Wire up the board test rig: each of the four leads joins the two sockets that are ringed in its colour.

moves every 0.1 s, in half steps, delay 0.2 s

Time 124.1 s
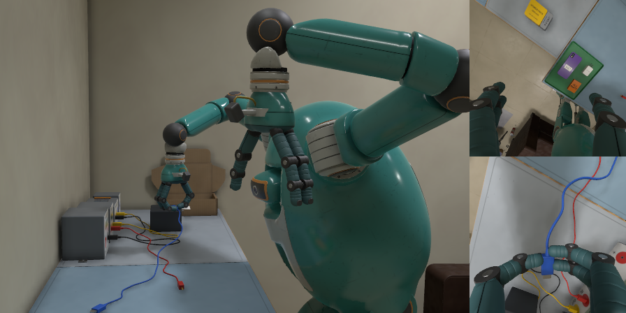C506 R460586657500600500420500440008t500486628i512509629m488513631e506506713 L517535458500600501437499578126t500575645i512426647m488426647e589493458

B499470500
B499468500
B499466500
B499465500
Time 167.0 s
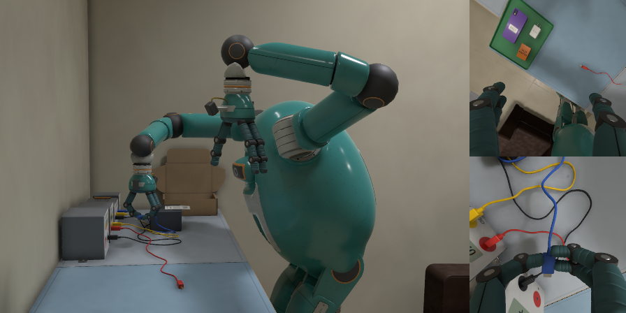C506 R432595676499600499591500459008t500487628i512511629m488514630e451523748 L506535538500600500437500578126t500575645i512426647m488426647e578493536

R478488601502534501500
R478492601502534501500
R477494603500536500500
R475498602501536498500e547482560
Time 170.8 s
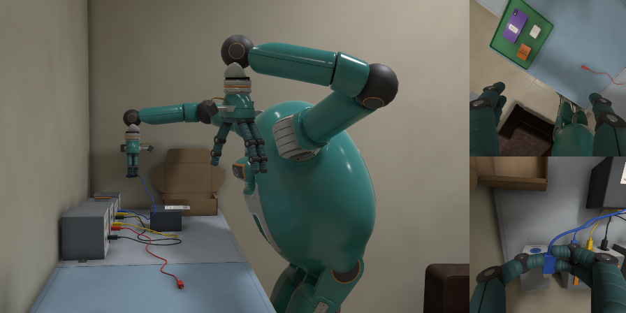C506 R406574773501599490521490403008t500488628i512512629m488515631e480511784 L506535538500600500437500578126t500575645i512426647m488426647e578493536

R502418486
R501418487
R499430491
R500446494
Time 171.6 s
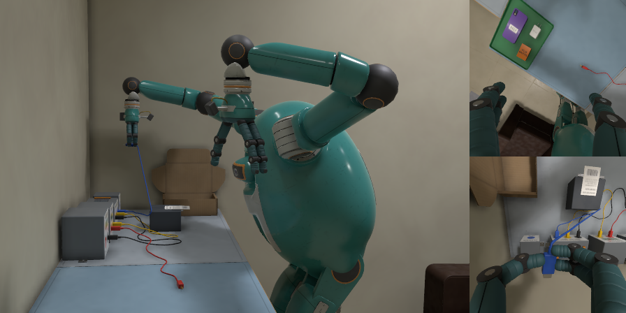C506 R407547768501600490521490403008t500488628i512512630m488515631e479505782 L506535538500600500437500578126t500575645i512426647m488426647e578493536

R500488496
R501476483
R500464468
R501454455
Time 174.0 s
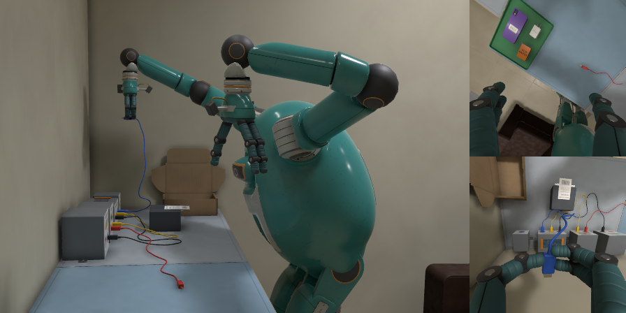C506 R408524758502599488522488403008t500488628i512512629m488515631e475496775 L506535538500600500437500578126t500575645i512426647m488426647e578493536

R501578565499498502500e526518530
R501584555
R503590545
R503596534
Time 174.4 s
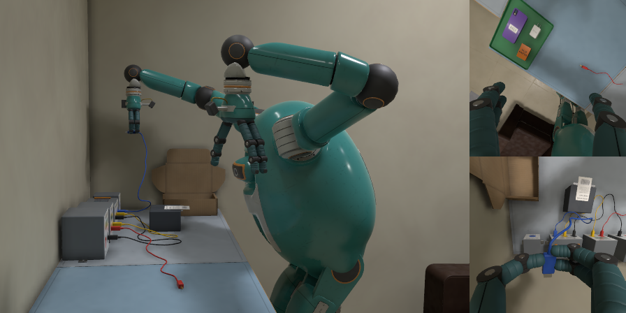C506 R409540773502599488523488403008t500488628i512512629m488515631e480501781 L506535538500600500437500578126t500575645i512426647m488426647e578493536

R503600525500498500500
R501600518
R502602512
R503602508
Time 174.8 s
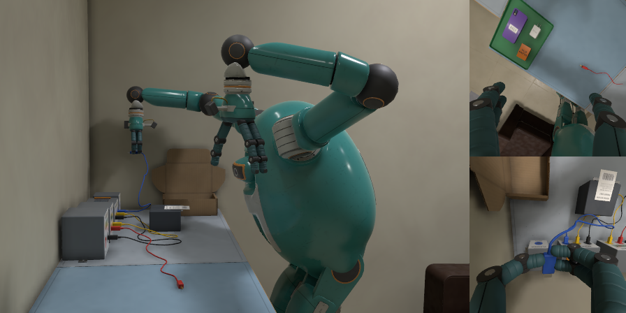C506 R409561779502599488524488404008t500488628i512512629m488515631e483507785 L506535538500600500437500578126t500575645i512426647m488426647e578493536

R502602505500498500500
R498604504e490526498
R497602503e483526493
R494600504497500501500
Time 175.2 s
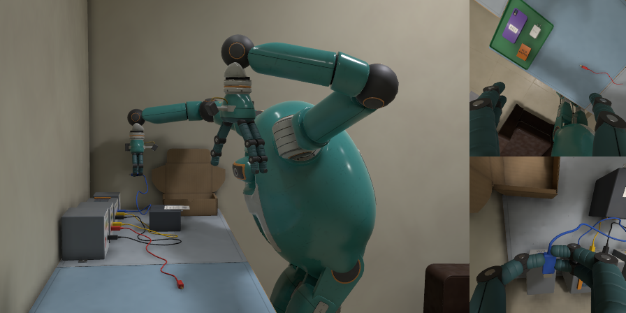C506 R409584780503599488525487404008t500488628i512512629m488515631e482513786 L506535538500600500437500578126t500575645i512426647m488426647e578493536

R490590503
R487578501500498500500
R482554497
R482536497
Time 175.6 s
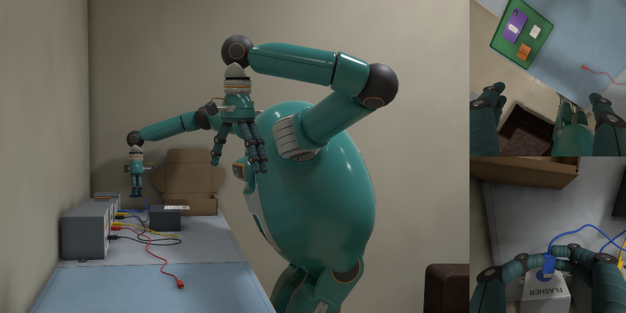C506 R407604781503599486525486404008t500488628i512512629m488515631e477522783 L506535538500600500437500578126t500575645i512426647m488426647e578493536

R486518498
R492510499
R496502500
hold
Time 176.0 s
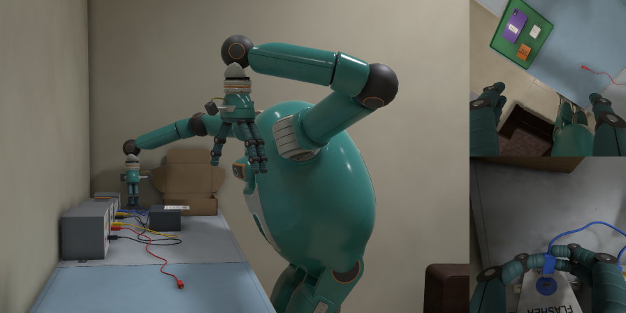C506 R404609780503599487525486404008t500488628i512512629m488515631e473526780 L506535538500600500437500578126t500575645i512426647m488426647e578493536

hold
hold
R500500500
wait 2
R496500498
R492500499
R487500499
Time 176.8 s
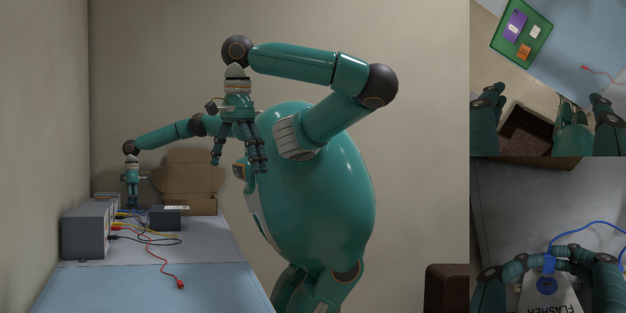C506 R404609780503599487525487404008t500488628i512512629m488515631e473526780 L506535538500600500437500578126t500575645i512426647m488426647e578493536

R487500499
R490500498
R490500498
R489498500
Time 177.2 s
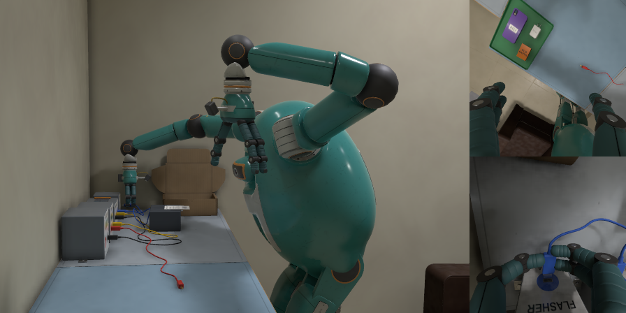C506 R402609780503599487525486404008t500488628i512512629m488515631e470528778 L506535538500600500437500578126t500575645i512426647m488426647e578493536

R487498499
R482500497
R476498496
R467498495
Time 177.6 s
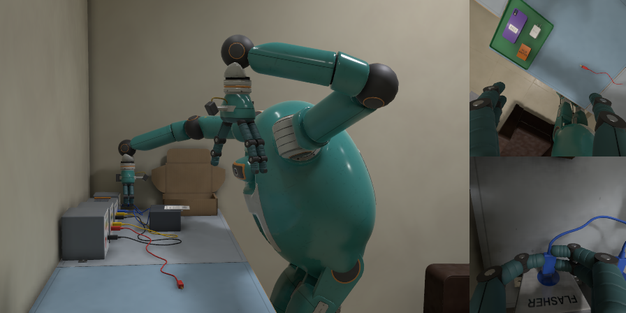C506 R400609780503599487525486404008t500488627i512512629m488515631e468530775 L506535538500600500437500578126t500575645i512426647m488426647e578493536

R464498494498500504500
R460498492
R458496491
R493506501500500500500 B500500500
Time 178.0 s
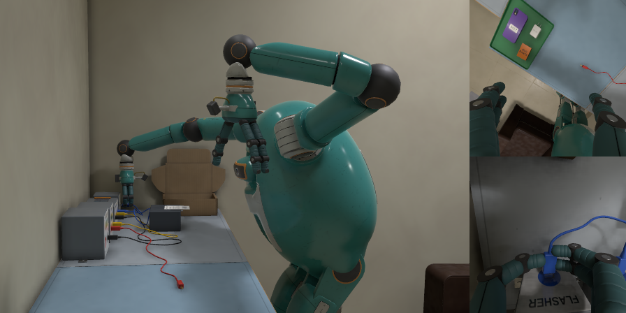C506 R400609780505599487525486404008t500489627i512513630m488516631e466532773 L507535538499600500438499578126t500575645i512426647m488426647e578493536

R495504502t500519486i500478487m500476485
hold
hold
hold
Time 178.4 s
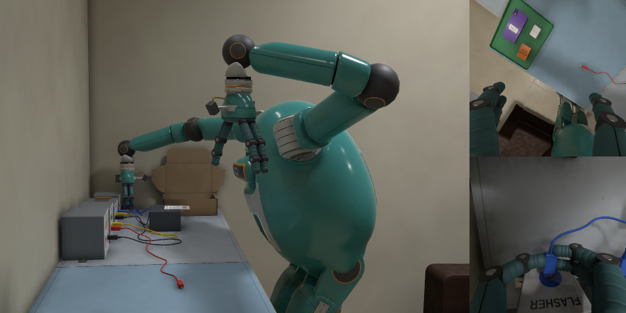C506 R400610781505599487526486404008t500490627i512514630m488516631e467531774 L506535538500600500438500578126t500575645i512426647m488426647e578493536

hold
R494500498
R497500497
R499500497
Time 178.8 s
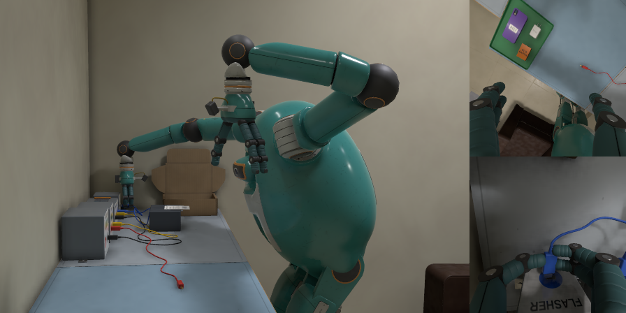C506 R400610781505599487526486404008t500490627i512514630m488516632e467531774 L506535538500600500438500578126t500575645i512426647m488426647e578493536

R501500498
R495498496
R486496492
R484494491
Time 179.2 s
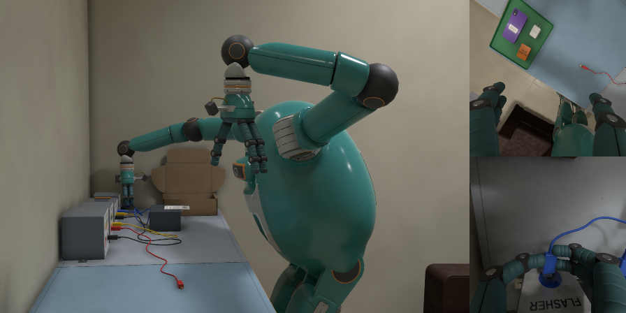C506 R400610781505599487526486404008t500489627i512513630m488515632e468531774 L506535538500600500438500578126t500575645i512426647m488426647e578493536

R494496493
R499498493
R500498496
hold
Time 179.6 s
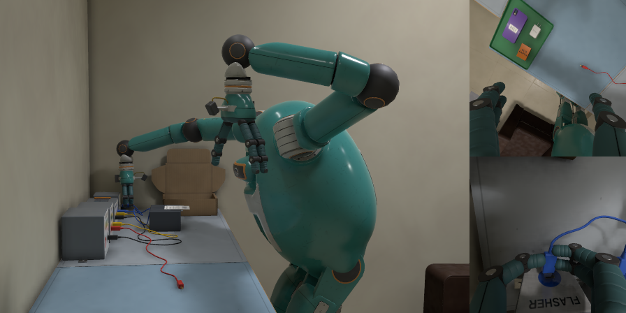C506 R400609780505599487525486404008t500489627i512513630m488515632e468530775 L506535538500600500438500578126t500575645i512426647m488426647e578493536

hold
hold
R501498498
R503498497498500499500
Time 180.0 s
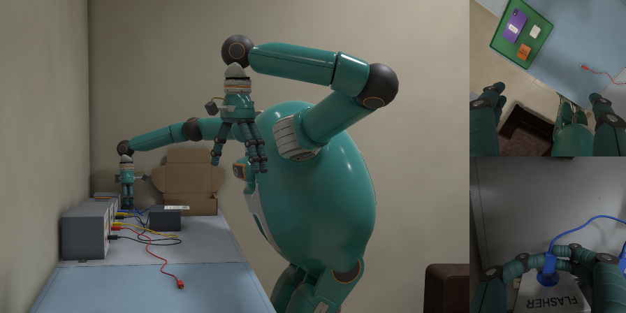C506 R400609780505599487526486404008t500489627i512513630m488515632e468530775 L506535538500600500438500578126t500575645i512426647m488426647e578493536

R504500500492496499500
R504500500485494500500
R504500502485494500500
R502500501487494499500
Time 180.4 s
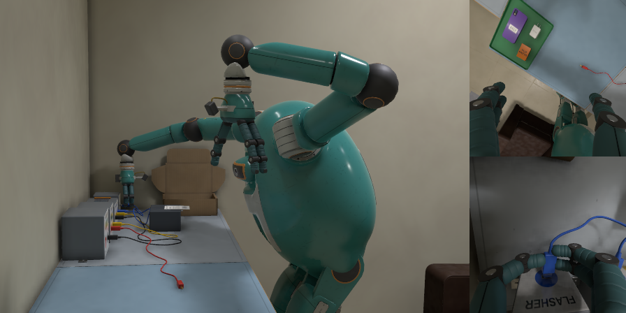C506 R401609779505598481528480406008t500489627i512513630m488515632e468532775 L506535538500600500438500578126t500575645i512426647m488426647e578493536

R498500499
R496500500
R494500500
R494500498
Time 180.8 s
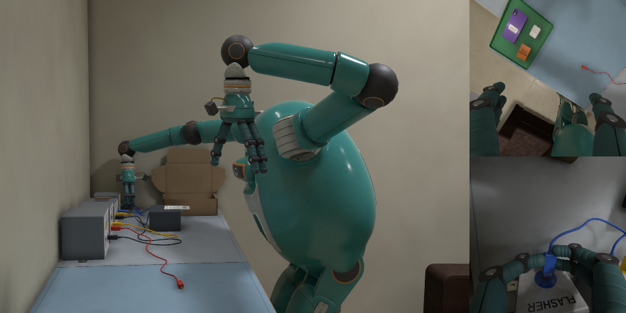C506 R401609779506597476530475408008t500489627i512513630m488515632e466534773 L506535538500600500438500578126t500575645i512426647m488426647e578493536

R494500498
R494498500
hold
R494498498499500502500
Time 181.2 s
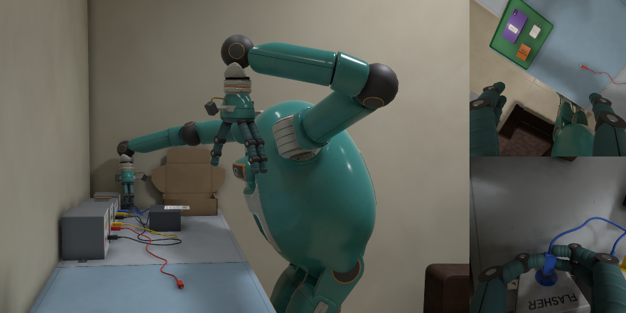C506 R400609780507597476530475408008t500489628i512513630m488515632e465535771 L506535538500600500438500578126t500575645i512426647m488426647e578493536

hold
R496498498
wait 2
R498498499
R502498501
hold
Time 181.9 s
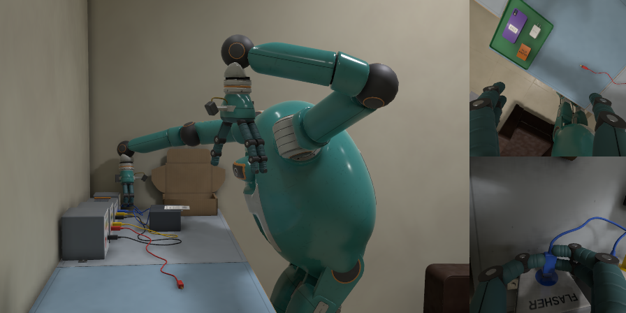C506 R400609780506597476530475408008t500489628i512513630m488515632e465535771 L506535538500600500438500578126t500575645i512426647m488426647e578493536

hold
hold
R496498500
R494498500
